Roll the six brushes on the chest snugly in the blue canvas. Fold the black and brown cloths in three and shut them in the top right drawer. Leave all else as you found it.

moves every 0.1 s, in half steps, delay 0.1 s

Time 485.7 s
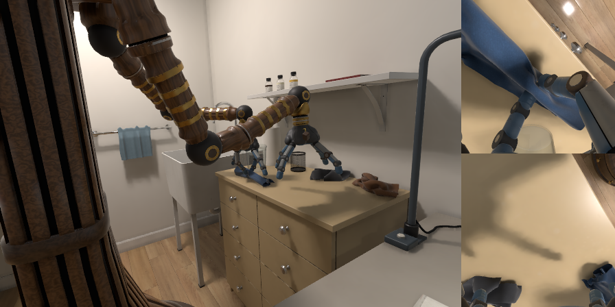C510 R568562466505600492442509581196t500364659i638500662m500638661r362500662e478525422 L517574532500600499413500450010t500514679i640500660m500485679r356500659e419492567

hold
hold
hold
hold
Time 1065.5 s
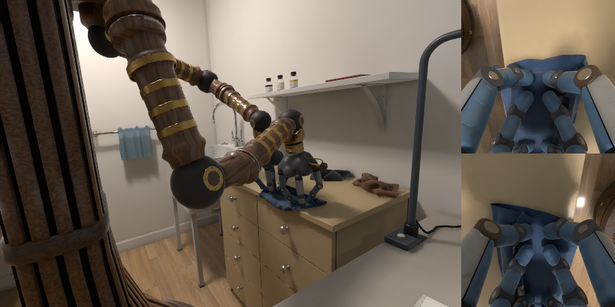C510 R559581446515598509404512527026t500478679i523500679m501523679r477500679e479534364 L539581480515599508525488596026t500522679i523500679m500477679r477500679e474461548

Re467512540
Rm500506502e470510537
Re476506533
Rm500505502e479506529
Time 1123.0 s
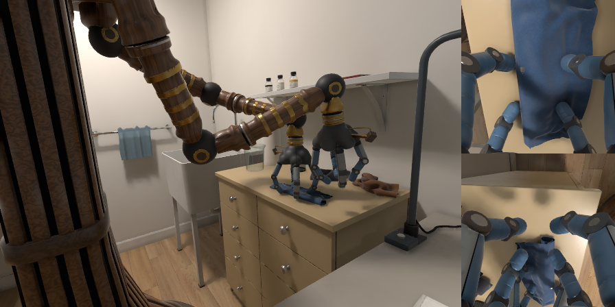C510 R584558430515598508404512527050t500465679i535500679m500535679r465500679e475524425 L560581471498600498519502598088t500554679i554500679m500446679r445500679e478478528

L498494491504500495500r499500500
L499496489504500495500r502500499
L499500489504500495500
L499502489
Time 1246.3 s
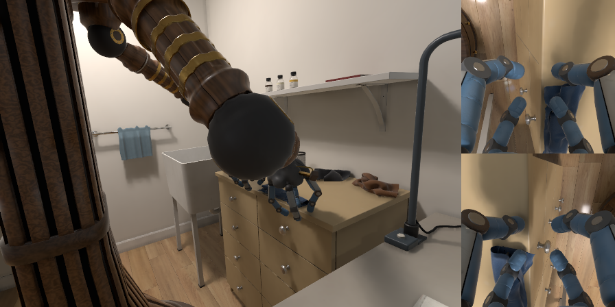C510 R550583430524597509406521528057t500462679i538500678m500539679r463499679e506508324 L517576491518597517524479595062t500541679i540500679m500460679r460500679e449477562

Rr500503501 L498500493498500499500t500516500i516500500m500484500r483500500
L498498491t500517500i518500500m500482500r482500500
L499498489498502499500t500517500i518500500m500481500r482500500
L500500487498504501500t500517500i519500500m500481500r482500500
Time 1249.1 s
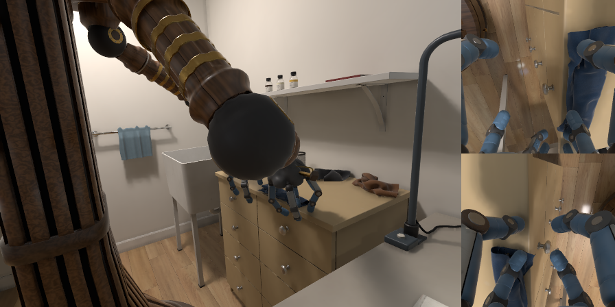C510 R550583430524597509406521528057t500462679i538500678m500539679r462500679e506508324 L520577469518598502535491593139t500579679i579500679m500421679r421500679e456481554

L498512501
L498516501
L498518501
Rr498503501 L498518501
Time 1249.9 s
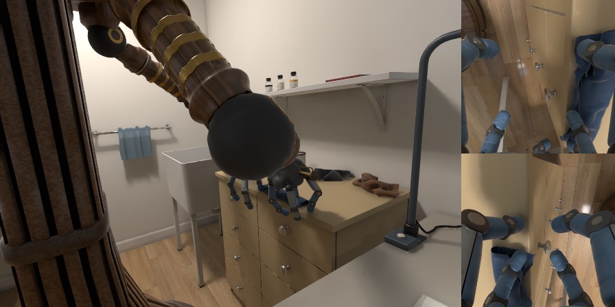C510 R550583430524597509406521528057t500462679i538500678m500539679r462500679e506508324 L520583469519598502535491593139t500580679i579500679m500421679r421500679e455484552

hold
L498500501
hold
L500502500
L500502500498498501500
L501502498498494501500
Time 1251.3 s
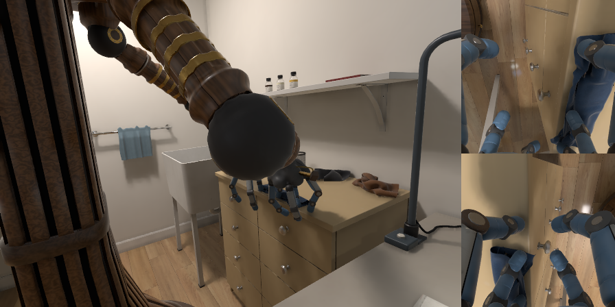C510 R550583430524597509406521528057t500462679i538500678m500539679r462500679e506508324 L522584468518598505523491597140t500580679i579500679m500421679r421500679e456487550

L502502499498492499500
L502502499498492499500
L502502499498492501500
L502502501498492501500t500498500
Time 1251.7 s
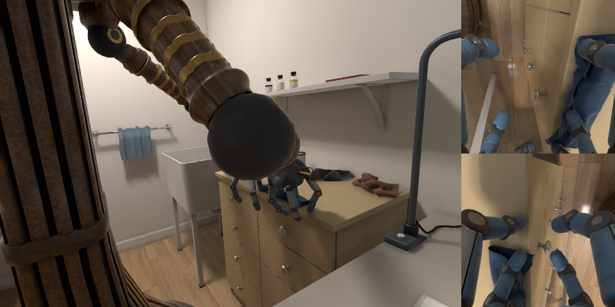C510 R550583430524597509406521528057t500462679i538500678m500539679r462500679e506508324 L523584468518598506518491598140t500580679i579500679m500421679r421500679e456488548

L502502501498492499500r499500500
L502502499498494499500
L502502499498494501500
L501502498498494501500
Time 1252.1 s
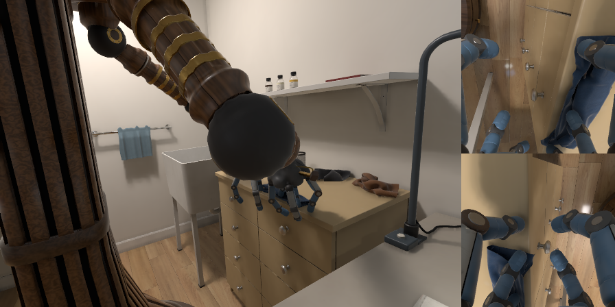C510 R550583430524597509406521528057t500462679i538500678m500539679r462500679e506508324 L525584468517598507513491599139t500580678i579500679m500421679r421500679e456489547

L498502499
hold
Lt500498501
Lr498500500
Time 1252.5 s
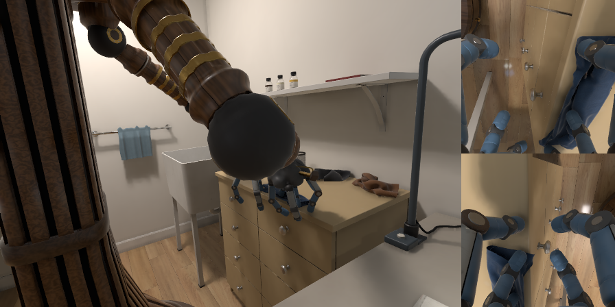C510 R550583430524597509406521528057t500462679i538500678m500539679r462500679e506508324 L525584468517598507512491599140t500580679i579500679m500421679r421500679e456489547

hold
hold
hold
hold
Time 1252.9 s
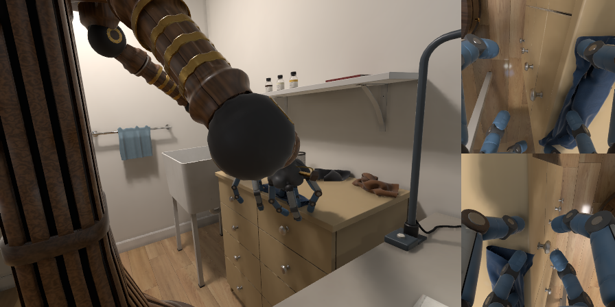C510 R550583430524597509406521528057t500462679i538500678m500539679r462500679e506508324 L525584468517598507512490599139t500580679i579500679m500421679r420500679e456489547

Rr499503502
hold
hold
hold
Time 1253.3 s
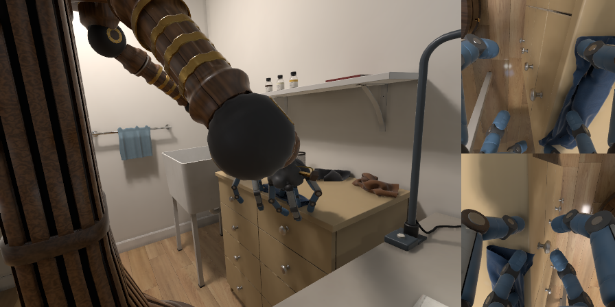C510 R550583430524597509406521528057t500462679i538500678m500539679r462500679e506508324 L525584468517598507512490599139t500580679i579500679m500421679r420500679e456489547

Rr498503501
hold
Lt500499500
hold
hold
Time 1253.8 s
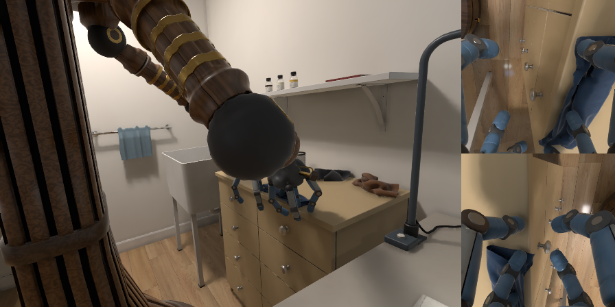C510 R550583430524597509406521528057t500462679i538500678m500539679r462500679e506508324 L525584468517598508512490599139t500580679i579500679m500421679r420500679e456489547

hold
hold
hold
Rr498503501 Lr500501500
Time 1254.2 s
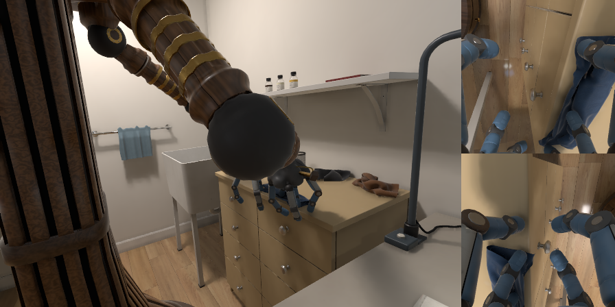C510 R550583430524597509406521528057t500462679i538500678m500539679r462500679e506508324 L525584468517598507512490599139t500580679i579500679m500421679r420500679e456489547

hold
hold
Lt500498499
hold
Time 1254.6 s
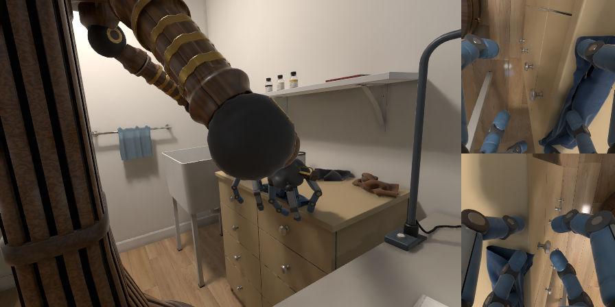C510 R550583430524597509406521528057t500462679i538500678m500539679r462500679e506508324 L525584468517598507512490599139t500580679i579500679m500421679r420500679e456489547

hold
hold
Lt500499501
hold
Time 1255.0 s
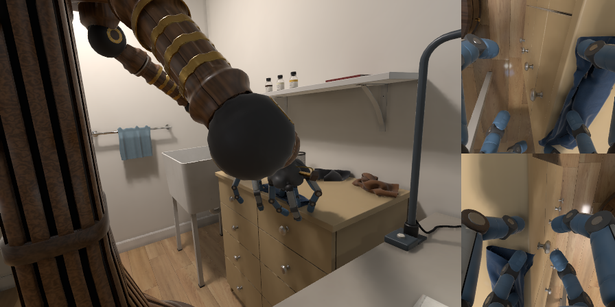C510 R550583430524597509406521528057t500462679i538500678m500539679r462500679e506508324 L525584468517598507512491599139t500580678i579500679m500421679r420500679e456489547

Lr500499500
hold
hold
hold
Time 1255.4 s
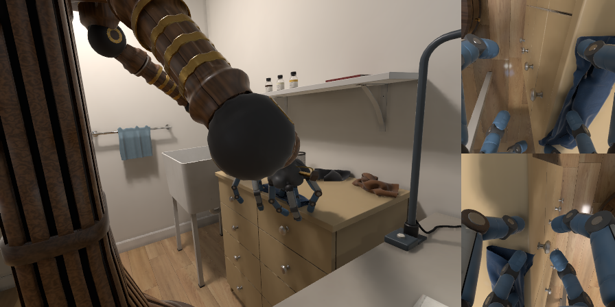C510 R550583430524597509406521528057t500462679i538500678m500539679r462500679e506508324 L525584468517598507512490599139t500580679i579500679m500421679r420499679e456489547

Lr500501500
hold
hold
hold
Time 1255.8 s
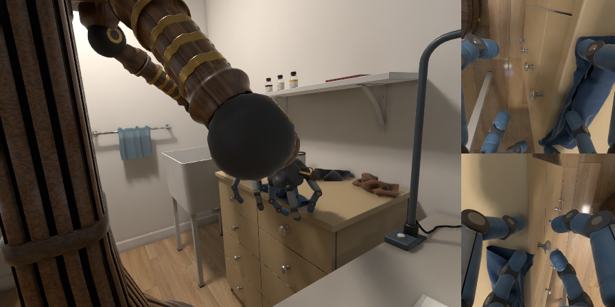C510 R550583430524597509406521528057t500462679i538500678m500539679r462500679e506508324 L525584468517598507512490599139t500580679i579500679m500421679r420500679e456489547

hold
Rr498503502
hold
hold
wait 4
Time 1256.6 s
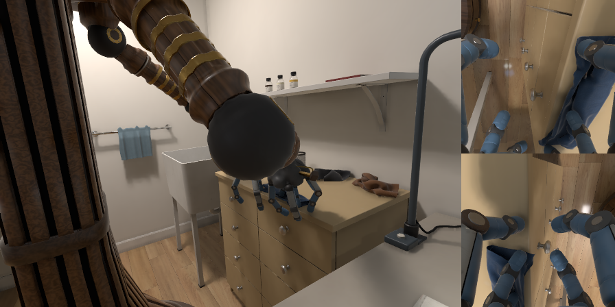C510 R550583430524597509406521528057t500462679i538500678m500539679r462500679e506508324 L525584468517598507512490599139t500580679i579500679m500421679r420500679e456489547

hold
Rr498503501
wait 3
L496496501499502502500t500499501
L496490501501502502500r501500500
L498488499503502503500
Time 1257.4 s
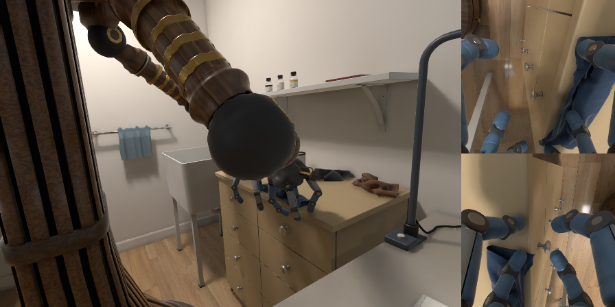C510 R550583430524597509406521528057t500462679i538500678m500539679r462500679e506508324 L524583468517598508513490599139t500579679i579500679m500421679r420500679e457488547

L499488498505504506500t500501500r501500500
L501490496503508503500t500501499r499500500
L506492493502510501500r499500500
L509496492500512500500
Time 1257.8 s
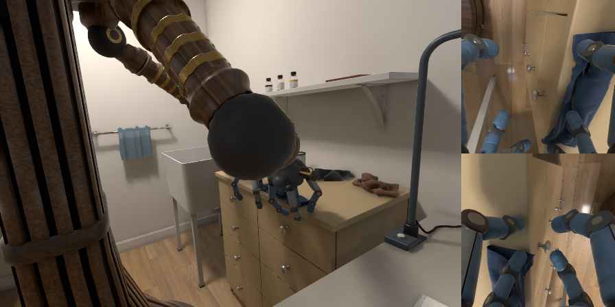C510 R550583430524597509406521528057t500462679i538500678m500539679r462500679e506508324 L525581467515598510518488598139t500580679i579500679m500421679r420500679e460486545

L509496492500512500500
L509496492500512500500
L507496492498510499500
L504500495496506499500
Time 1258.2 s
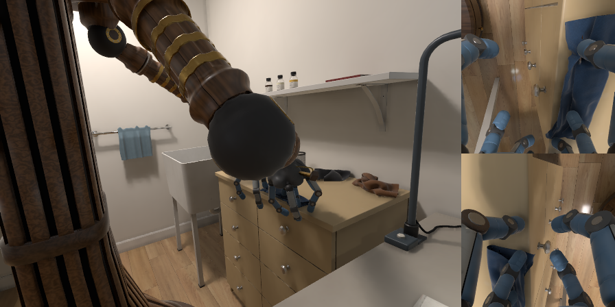C510 R550583430524597509406521528057t500462679i538500678m500539679r462500679e506508324 L527580465515598509527488596139t500580679i579500679m500421679r420500679e462485544

L498504499497504497500
Rr498503502 L495506503495502496500
L498506501495500496500e491500510
L498506501495500496500
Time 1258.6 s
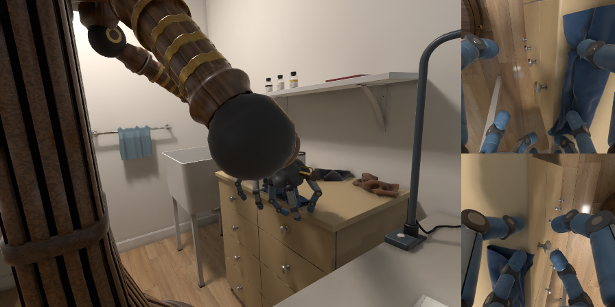C510 R550583430524597509406521528057t500462679i538500678m500539679r462500679e506508324 L527582465517598505529490595139t500580679i579500679m500421679r420500679e461485546

L498506501494502498500
L496506501494502498500
Rr497503501 L496506501495500496500
L496506501
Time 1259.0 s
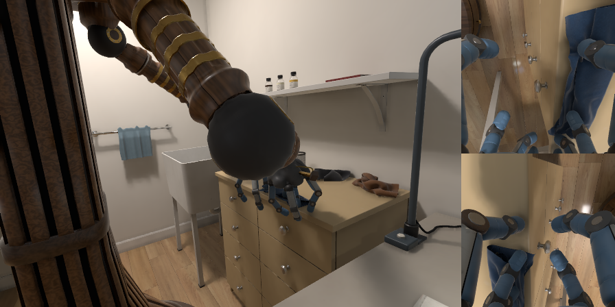C510 R550583430524597509406521528057t500462679i538500678m500539679r462500679e506508324 L527583465520598502529493595140t500581678i579500679m500421679r420500679e458486548

L498506501
hold
Lt500498501
hold
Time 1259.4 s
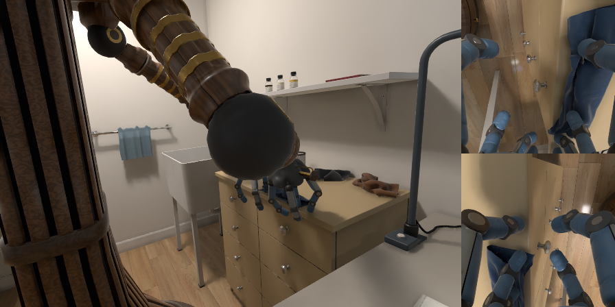C510 R550583430524597509406521528057t500462679i538500678m500539679r461500679e506508324 L527583465520598502529492595140t500580678i579500679m500421679r420500679e458486548

hold
hold
L498500499499500504500
Rr498503502 L498496499501500504500
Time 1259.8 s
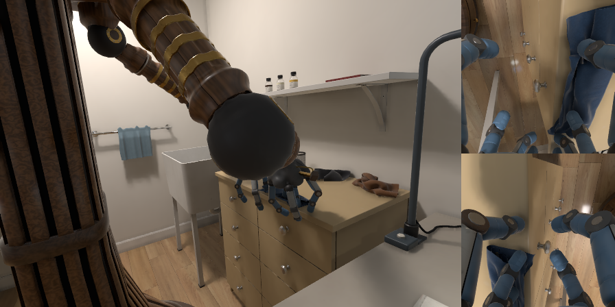C510 R550583430524597509406521528057t500462679i538500678m500539679r462500679e506508324 L527583465520598502529492595140t500580679i579500679m500421679r420500679e459486547

L498494499503498505500
L498492499505498506500
L498490499505500504500
L498488499505498504500t500501500
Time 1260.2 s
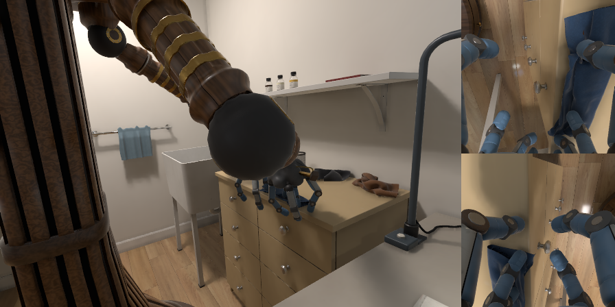C510 R550583430524597509406521528057t500462679i538500678m500539679r462500679e506508324 L527581465517598506529489595138t500579679i579500679m500421679r420500679e462484545

L494492505504494501500
L491498508502492501500
L486500511500490500500
L486500511500488500500
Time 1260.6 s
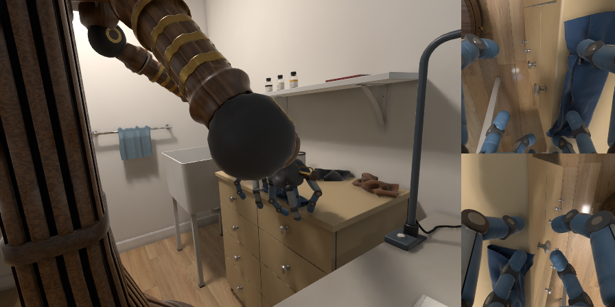C510 R550583430524597509406521528057t500462679i538500678m500539679r462500679e506508324 L526580466515598509523488596139t500579679i579500679m500421679r420500679e461485545

L486502511500490500500
L487502509500490500500
L490504505498494499500
Rr497503501 L495506503497498497500
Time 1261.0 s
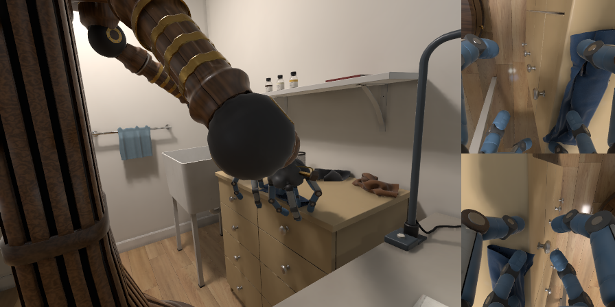C510 R550583430524597509406521528057t500462679i538500678m500539679r462500679e506508324 L524581468515598509517488598139t500580679i579500679m500421679r420500679e459487547

L499508502497500497500
L498510501497500497500
L498510499497500497500
L498508499497500497500
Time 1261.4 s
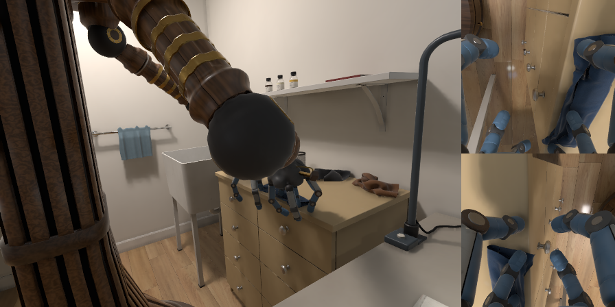C510 R550583430524597509406521528057t500462679i538500678m500539679r462500679e506508324 L524583468517598507516491598139t500580679i579500679m500421679r420500679e457488547

hold
L498502501498500499500
Rr498503502
hold
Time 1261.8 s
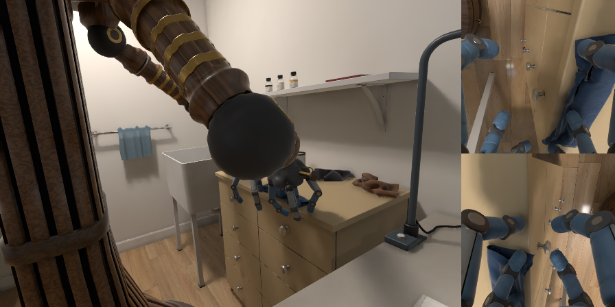C510 R550583430524597509406521528057t500462679i538500678m500539679r461500679e506508324 L524583468518598506516491598139t500580679i579500679m500421679r420500679e456488548

Lt500500499
hold
hold
hold
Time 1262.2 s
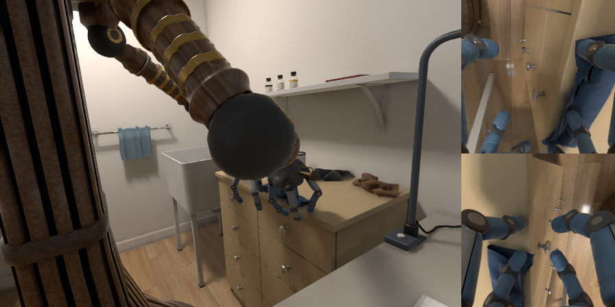C510 R550583430524597509406521528057t500462679i538500678m500539679r462500679e506508324 L524584468518598506516491598139t500580678i579500679m500421679r420500679e456488548

L500502500498496499500
L500502500498494499500t500500501
L500502500498494501500
L502502501498494501500
